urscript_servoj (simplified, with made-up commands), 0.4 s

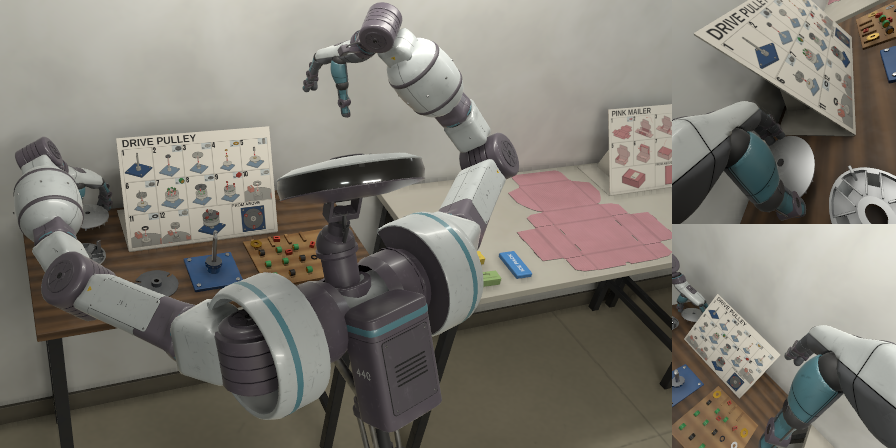R joints 112 65 -39 116 -101 107 -139, 618 -360 486, 0 0 -100, 100 0 0, 119, tips 21 -14 152, 30 130 154, 6 130 155. L joints 97 17 -46 43 79 -76 -57, 972 113 70, 1 -1 -100, -34 94 -1, 99, tips 22 1 153, 30 -118 155, 6 -119 154. Torso joints 420. Camera -622 759 1326, 58 -57 -59, -62 -77 13
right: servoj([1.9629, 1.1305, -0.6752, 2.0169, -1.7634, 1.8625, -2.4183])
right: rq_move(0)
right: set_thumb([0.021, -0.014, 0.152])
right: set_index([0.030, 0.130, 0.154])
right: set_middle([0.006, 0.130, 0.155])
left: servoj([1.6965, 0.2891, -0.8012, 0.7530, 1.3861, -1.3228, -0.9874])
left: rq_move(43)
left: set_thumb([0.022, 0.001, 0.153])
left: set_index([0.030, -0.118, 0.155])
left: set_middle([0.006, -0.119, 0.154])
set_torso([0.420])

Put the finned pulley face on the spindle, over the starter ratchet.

right: servoj([1.9654, 1.1302, -0.6743, 2.0173, -1.7628, 1.8648, -2.4182])
left: servoj([1.5886, 0.4957, -0.7844, 1.2011, 1.4187, -1.3832, -0.7562])
left: rq_move(74)
left: set_thumb([0.023, -0.031, 0.153])
left: set_index([0.029, -0.098, 0.156])
left: set_middle([0.006, -0.107, 0.154])
